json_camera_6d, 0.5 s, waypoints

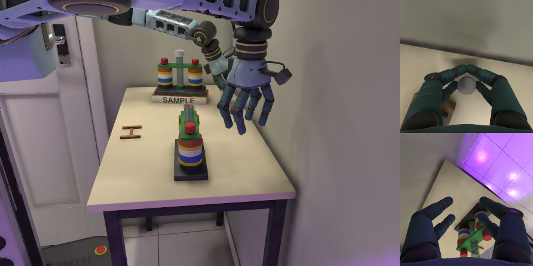R 96 -25 656, 0 90 44, -76 29 -59, 45, tips 19 -31 131, 19 31 131, -19 30 131, -19 -30 131. L 105 -160 1147, 41 76 50, 27 43 -87, 0, tips 19 6 128, 19 -5 127, -19 -22 131, -19 24 131. Base. Camera 424, 0 -90 -44
{"right": {"position": [0.096, -0.025, 0.656], "rotation": [0.654, 0.338, -0.677, -0.756, 0.288, -0.587], "gripper": 0.045, "thumb": [0.019, -0.031, 0.131], "index": [0.019, 0.031, 0.131], "middle": [-0.019, 0.030, 0.131], "ring": [-0.019, -0.030, 0.131]}, "left": {"position": [0.105, -0.160, 1.147], "rotation": [0.873, -0.487, 0.029, 0.265, 0.425, -0.865], "gripper": 0.000, "thumb": [0.019, 0.006, 0.128], "index": [0.019, -0.005, 0.127], "middle": [-0.019, -0.022, 0.131], "ring": [-0.019, 0.024, 0.131]}, "base": [0.000, 0.000, 0.000]}

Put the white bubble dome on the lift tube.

{"right": {"position": [0.097, -0.018, 0.658], "rotation": [0.654, 0.331, -0.680, -0.757, 0.289, -0.586], "gripper": 0.045, "thumb": [0.019, -0.030, 0.130], "index": [0.019, 0.031, 0.131], "middle": [-0.019, 0.030, 0.131], "ring": [-0.019, -0.030, 0.131]}, "left": {"position": [0.068, -0.152, 1.012], "rotation": [0.901, -0.425, -0.087, 0.121, 0.438, -0.891], "gripper": 0.009, "thumb": [0.019, 0.012, 0.130], "index": [0.019, -0.013, 0.129], "middle": [-0.019, -0.014, 0.129], "ring": [-0.019, 0.015, 0.129]}, "base": [0.000, 0.000, 0.000]}
